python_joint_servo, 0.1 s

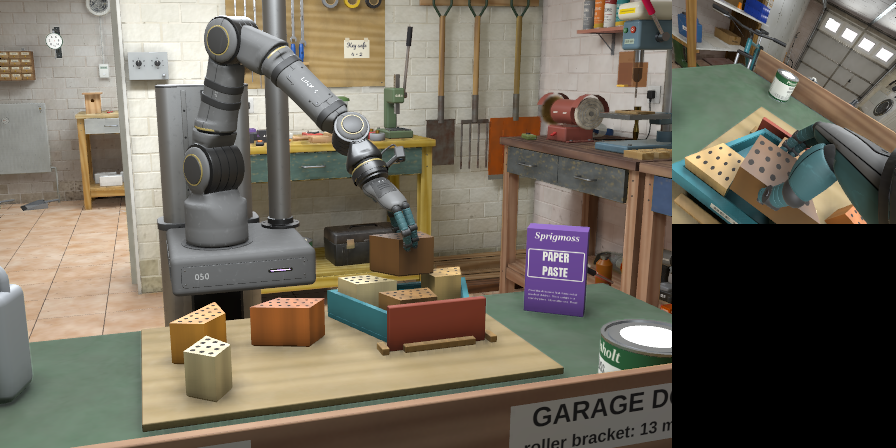R joints -31 9 12 121 -52 19 93, 409 294 995, 0 29 -96, 100 1 0, 43, tips 13 8 105, 18 64 105, 4 64 105. Torso joints 569. Base. Camera 1537 -127 1286, -94 25 -21, 26 97 -1
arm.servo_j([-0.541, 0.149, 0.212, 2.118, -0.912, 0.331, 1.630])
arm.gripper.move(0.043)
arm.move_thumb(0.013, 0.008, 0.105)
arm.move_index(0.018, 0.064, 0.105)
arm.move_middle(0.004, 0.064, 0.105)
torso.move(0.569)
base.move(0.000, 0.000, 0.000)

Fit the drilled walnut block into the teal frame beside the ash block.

arm.servo_j([-0.560, 0.164, 0.193, 2.128, -0.973, 0.317, 1.696])
arm.gripper.move(0.029)
arm.move_thumb(0.014, 0.030, 0.102)
arm.move_index(0.017, 0.051, 0.103)
arm.move_middle(0.004, 0.056, 0.103)
